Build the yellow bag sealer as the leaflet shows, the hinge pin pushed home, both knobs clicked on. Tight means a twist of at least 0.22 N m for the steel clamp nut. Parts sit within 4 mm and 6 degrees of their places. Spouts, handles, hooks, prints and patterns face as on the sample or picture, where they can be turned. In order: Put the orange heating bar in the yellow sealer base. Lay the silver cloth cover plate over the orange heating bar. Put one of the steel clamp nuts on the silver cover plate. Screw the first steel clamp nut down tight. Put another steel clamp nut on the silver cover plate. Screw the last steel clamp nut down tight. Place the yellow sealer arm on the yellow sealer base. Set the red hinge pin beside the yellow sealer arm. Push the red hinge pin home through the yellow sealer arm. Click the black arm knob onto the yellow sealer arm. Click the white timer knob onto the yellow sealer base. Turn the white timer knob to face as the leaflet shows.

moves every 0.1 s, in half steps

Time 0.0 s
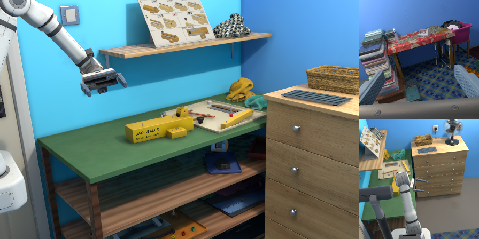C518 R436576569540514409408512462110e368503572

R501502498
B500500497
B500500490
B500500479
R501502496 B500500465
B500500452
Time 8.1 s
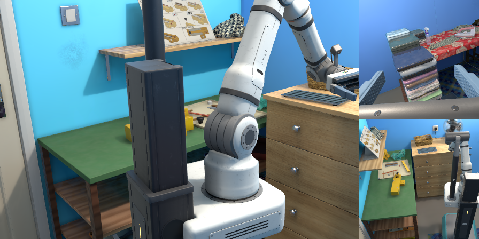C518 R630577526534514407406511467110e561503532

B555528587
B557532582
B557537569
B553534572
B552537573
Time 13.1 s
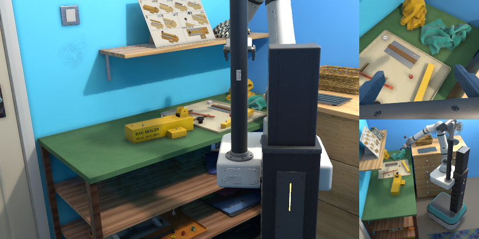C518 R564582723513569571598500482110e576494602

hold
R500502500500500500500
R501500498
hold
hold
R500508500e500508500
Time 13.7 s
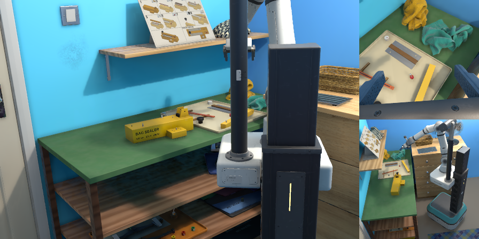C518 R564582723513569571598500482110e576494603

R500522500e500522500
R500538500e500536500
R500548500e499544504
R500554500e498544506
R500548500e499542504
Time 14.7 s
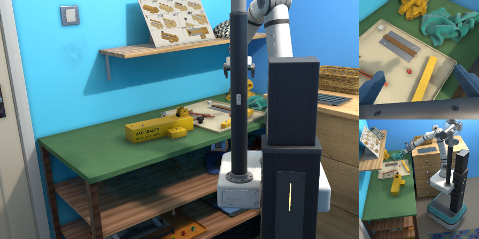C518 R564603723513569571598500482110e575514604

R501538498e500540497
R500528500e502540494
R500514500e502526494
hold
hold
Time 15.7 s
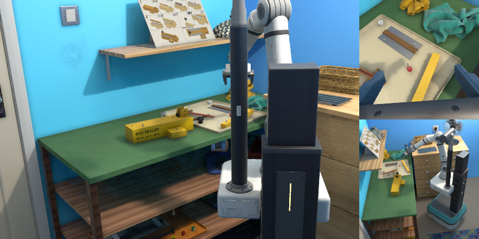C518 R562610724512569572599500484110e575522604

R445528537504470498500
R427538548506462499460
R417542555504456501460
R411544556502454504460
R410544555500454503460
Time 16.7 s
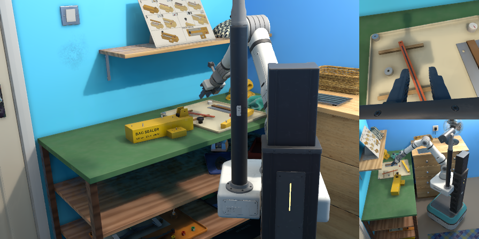C518 R520633751456569558581502559031e565541641

R424548546495458494500
R437546538496466495500
R454540528499476494500
R474528515500486497500
R488518506
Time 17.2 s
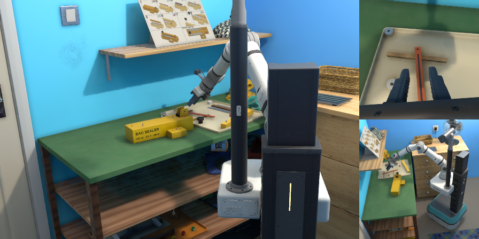C518 R505645760446573542562500579031e559557655

hold
R500502500
hold
hold
R503506500501500498500
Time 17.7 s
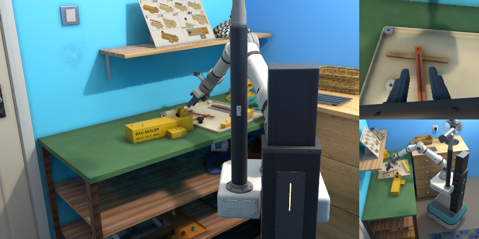C518 R505646760446573542562500579031e559558656

R503512500
R503518500
R501522498500500500490
R501528498
R500532500
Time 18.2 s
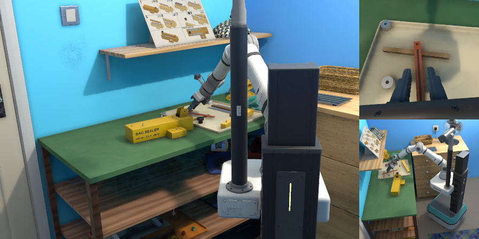C518 R506651760446573542562500579020e559560658

R500522500
hold
R500498500
R500498500500500500480
hold
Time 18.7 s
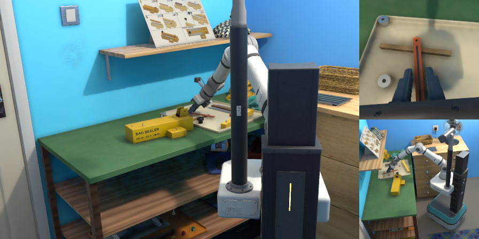C518 R505654760446573542562500579021e558561659

hold
hold
hold
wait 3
R500492500
R498482499
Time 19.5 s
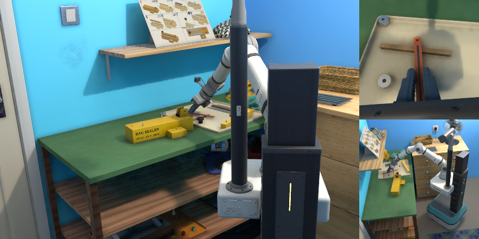C518 R505653760446573542562500579012e558561658

R494464491500496500500
R487450480500492500500
R476438462500484500500
R462434447500476500500
R451438429500468500500
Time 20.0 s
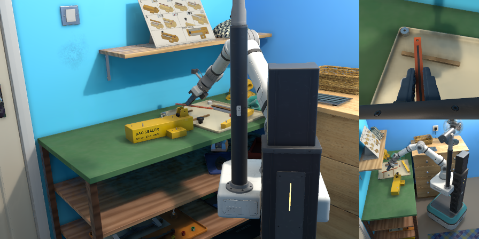C518 R500640753442573536553499585012e559553652

R443444418500464500500
R441452414500462500500
R441458414500462500500
R443466413497462500500
R443472413497462500500
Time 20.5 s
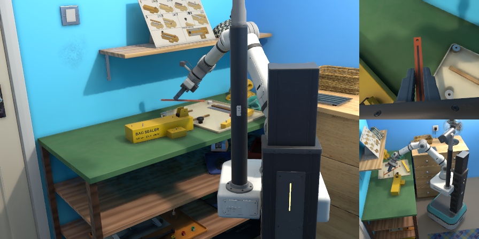C518 R485628730433573515521499598012e556545643

R443478413500460500500
R443484413500460500500
R444490414500462500500
R444498414500462500500
R446506415498462499500
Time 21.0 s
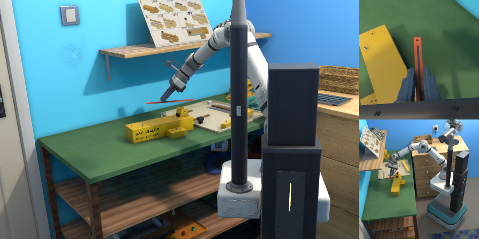C518 R470624707432573491486499599012e550543637

R446512415498462499500
R447518416499464502500
R451524422499466502500
R460530436500472500500
R472532454500478500500
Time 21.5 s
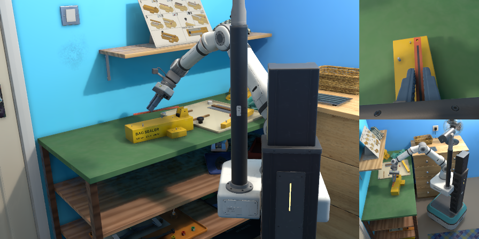C518 R456630687439573470456500590012e541546636

R483526473500486500500
R492518487
hold
hold
hold
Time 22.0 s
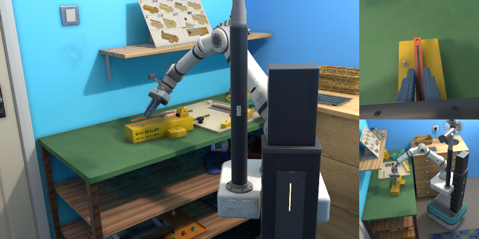C518 R454634683441573466450500587012e538548636

hold
R497506500
R494512498
R494516498
R496516499
R497516500
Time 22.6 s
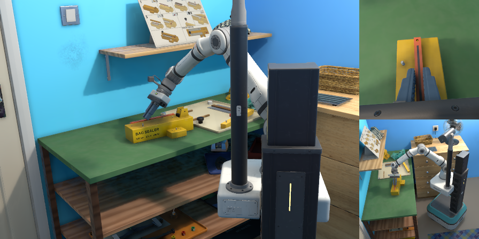C518 R453637683440573466450500587012e537549637

R498518499
R501516498
R502512501
hold
R500502500
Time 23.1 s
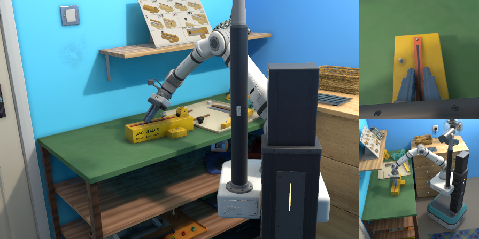C518 R453641683440573466450500587012e536551638

hold
hold
R500500500500500500511
hold
hold
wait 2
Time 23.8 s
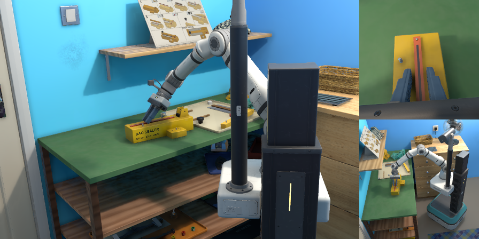C518 R453641683440573466450500587023e536551638

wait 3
R500490500
R502480501
R508468509500502500500
R519460519500508500500
R534458535498514499500
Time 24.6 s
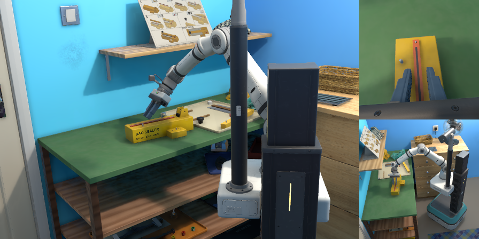C518 R454635685440573468453500588023e539548637

R549462551500520497517
R562472568502528497500
R570480577502532497500
R576486579501532496500
R577492582501532496500
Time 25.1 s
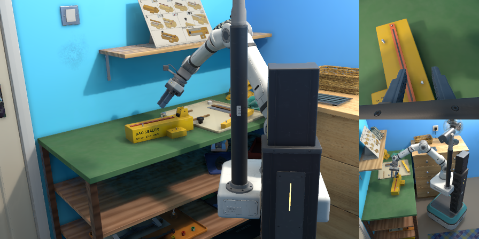C518 R471628702436575484476500597040e549543637

R577494582501534496500
R577496582501534496500
R577498582501534496500
R578500580501532496500
R578504580501532496500
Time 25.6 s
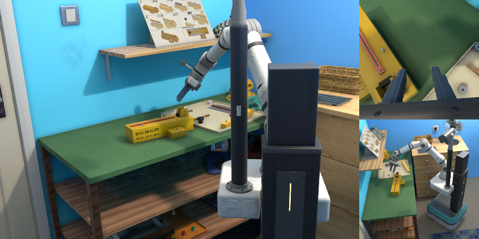C518 R492627724437577504506500600040e558543641

R577508582501534496500
R578510580500534497500
R579512581500534497500
R579514581501532496500
R578518580501532496500
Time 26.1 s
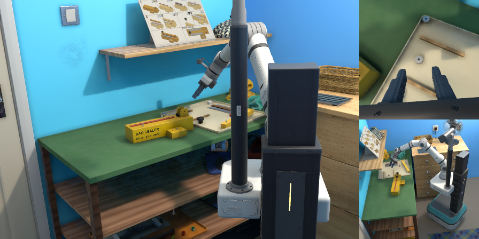C518 R513630745443579522536500593040e565547648

R579520578500534497500
R580524580498534496500
R580526580498534496500
R579530578498532496500
R577532577500532497500
